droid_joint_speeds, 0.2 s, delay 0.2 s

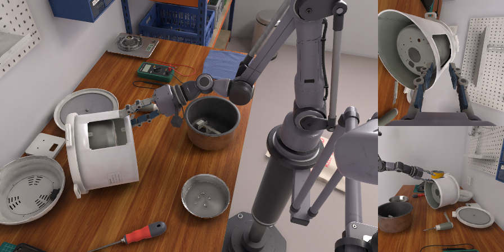R joints 0 17 159 53 35 31, 483 113 238, 81 47 -34, 30 17 94, 39. Camera 162 634 868, 18 -64 -75, -96 -27 0

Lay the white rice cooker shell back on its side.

[0.13, -0.97, -1.12, -0.35, 0.29, 0.22, 0.52]
